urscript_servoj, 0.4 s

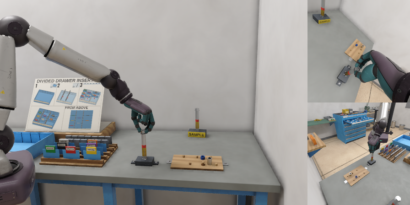R joints -30 19 -24 104 -26 31 56, 568 38 146, 0 1 -100, 89 -45 -1, 11, tips 14 35 124, 23 60 124, 5 62 125, -10 42 56, -22 42 51. Torso joints 650. Base. Camera 247 -913 473, 36 91 -21, 93 -37 -4
servoj([-0.5277, 0.3367, -0.4165, 1.8102, -0.4501, 0.5342, 0.9725])
rq_move(226)
set_thumb([0.014, 0.035, 0.124])
set_index([0.023, 0.060, 0.124])
set_middle([0.005, 0.062, 0.125])
set_ring([-0.010, 0.042, 0.056])
set_little([-0.022, 0.042, 0.051])
set_torso([0.650])
set_base([0.000, 0.000, 0.0000])

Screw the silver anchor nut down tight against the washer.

servoj([-0.7183, 0.6233, -0.6186, 1.4712, -0.3266, 1.1908, 1.7475])
rq_move(255)
set_thumb([0.017, 0.059, 0.114])
set_index([0.022, 0.050, 0.121])
set_middle([0.006, 0.048, 0.118])
set_ring([-0.010, 0.043, 0.056])
set_little([-0.021, 0.042, 0.051])
